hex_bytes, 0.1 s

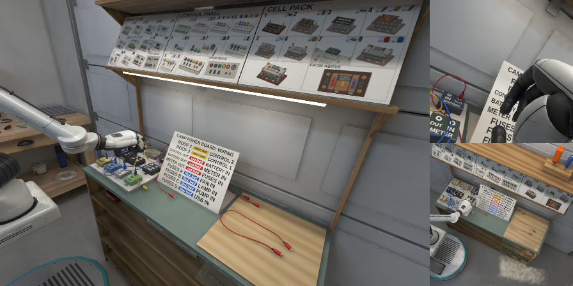R -356 459 850, 27 87 42, 64 -49 59, 9, tips 24 45 155, 25 89 156, 9 61 105, -14 57 94, -30 55 85. Base. Camera 662, 3 40 91, 100 -6 0

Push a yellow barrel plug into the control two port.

7777D28908B07FC790EEF800800800800800800800800800800800800800800800800800800
